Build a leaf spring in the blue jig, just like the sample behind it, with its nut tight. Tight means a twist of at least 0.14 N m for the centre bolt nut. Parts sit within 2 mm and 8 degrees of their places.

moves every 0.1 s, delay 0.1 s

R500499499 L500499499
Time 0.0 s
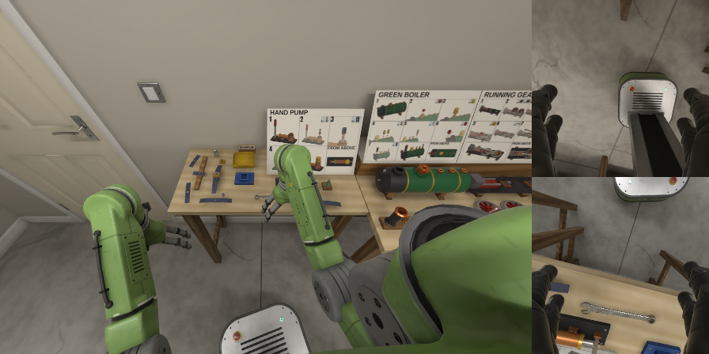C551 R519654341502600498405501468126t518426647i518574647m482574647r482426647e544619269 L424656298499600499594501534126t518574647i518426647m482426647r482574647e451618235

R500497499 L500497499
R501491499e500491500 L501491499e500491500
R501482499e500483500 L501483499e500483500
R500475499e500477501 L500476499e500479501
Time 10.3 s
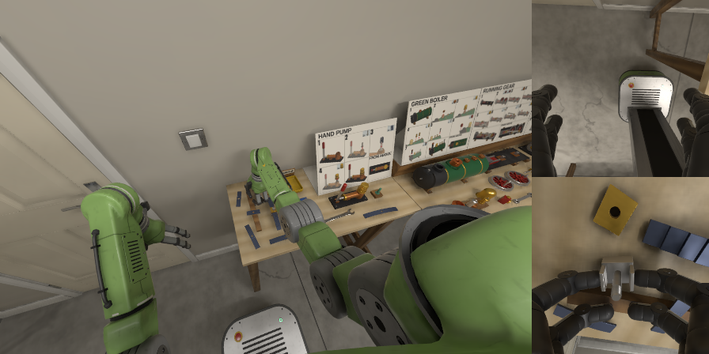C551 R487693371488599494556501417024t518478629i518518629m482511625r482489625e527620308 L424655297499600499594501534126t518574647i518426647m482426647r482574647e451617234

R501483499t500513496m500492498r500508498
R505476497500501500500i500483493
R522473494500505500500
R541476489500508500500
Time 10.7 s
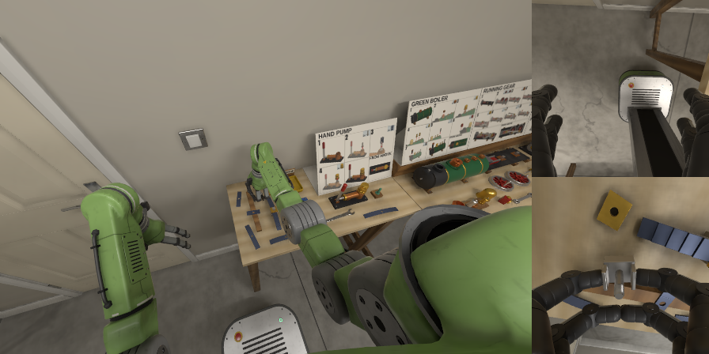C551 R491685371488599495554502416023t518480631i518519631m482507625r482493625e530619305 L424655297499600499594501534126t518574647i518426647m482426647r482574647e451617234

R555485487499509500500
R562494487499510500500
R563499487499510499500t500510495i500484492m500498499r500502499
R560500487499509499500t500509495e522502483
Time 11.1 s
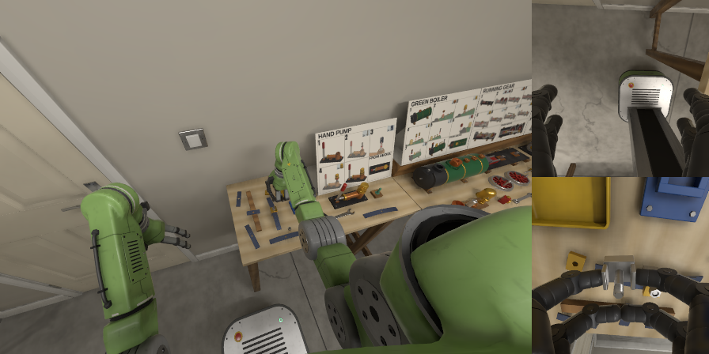C551 R515680367487599497541502409023t518480631i518519631m482507626r482493626e541623296 L424655298499600499594501534126t518574647i518426647m482426647r482574647e450617234

R551504489499508499500i500485493m500499500r500501500e518501487
R541509491499507499500e513503491
R527512493i500486493e508505495
R515510496e504503498
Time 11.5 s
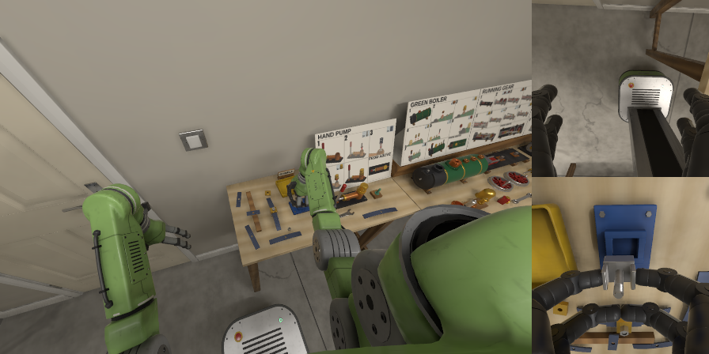C551 R533685364487599497532502405023t518480631i518519631m482507626r482493626e547625291 L424656298499600499594501534126t518574647i518426647m482426647r482574647e450618234

R507506497e502501499
R502502498500501500500
hold
hold
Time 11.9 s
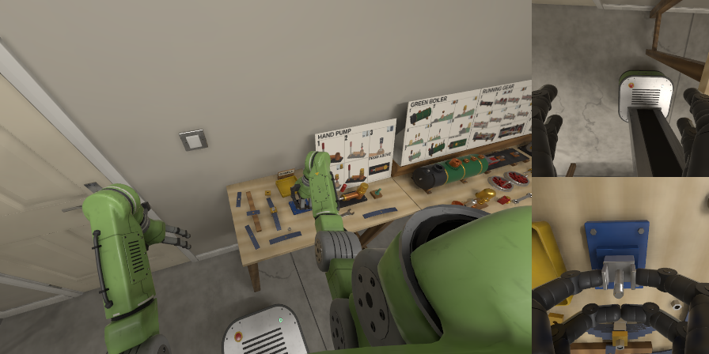C551 R535687363487599497531501405023t518480631i518519631m482507626r482493626e548625290 L424656298499600499594501534126t518574647i518426647m482426647r482574647e451618234

Rt500508496m500499500r500501500
hold
R500498499
hold
R499498498
hold
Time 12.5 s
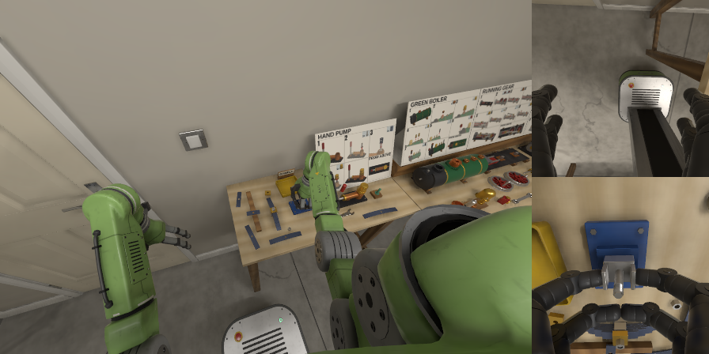C551 R535686363487599497531501405023t518480631i518519631m482507627r482493627e548625290 L424656298499600499594501534126t518574647i518426647m482426647r482574647e450618234

R500499499
hold
R499500499
R496503500500501500500
R496503501
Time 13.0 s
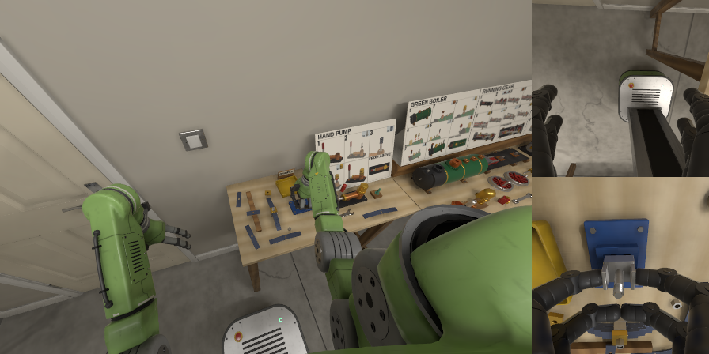C551 R534687363487599497530501405023t518480631i518519631m482507627r482493627e548625290 L424656298499600499594501534126t518574647i518426647m482426647r482574647e450618234

R498501500500501499500
hold
hold
hold
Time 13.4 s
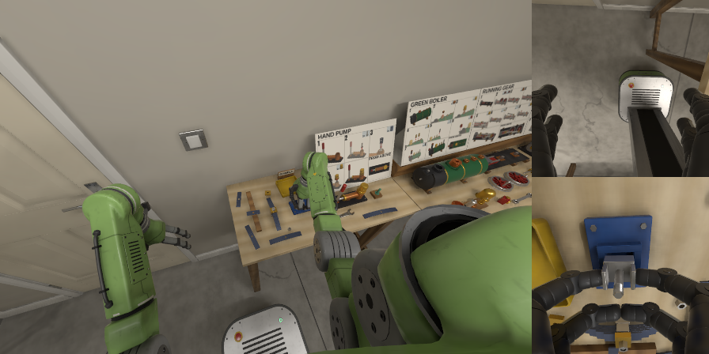C551 R534688364488599497530501404023t518480631i518519631m482507627r482493627e547626291 L424656298499600499594501534126t518574647i518426647m482426647r482574647e451618234

R500500499
R500501500500501500500
R499502500
R499502499
R499502499
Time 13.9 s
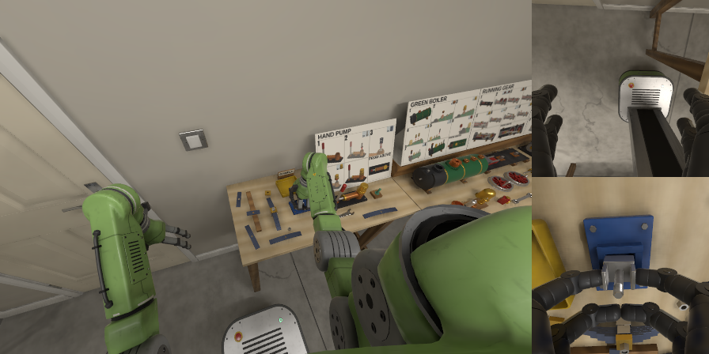C551 R533689364487599497529501404023t518480631i518519631m482507627r482493627e547626291 L424656298499600499594501534126t518574647i518426647m482426647r482574647e450618234

R499502499
hold
hold
R499499499
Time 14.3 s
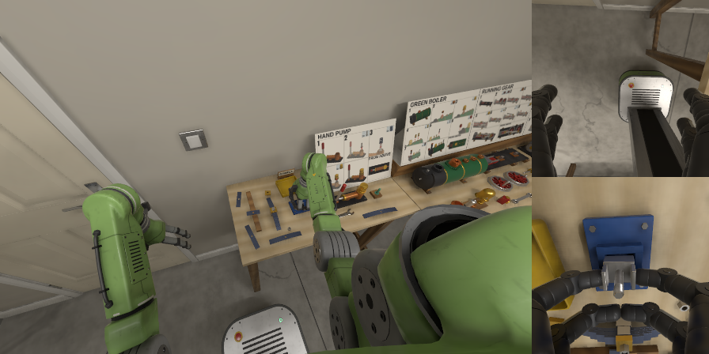C551 R533689364488599497529501404023t518480631i518519631m482507627r482493627e547626291 L424656298499600499594501534126t518574647i518426647m482426647r482574647e450618235

R500497499
R501496499
R501496499
hold
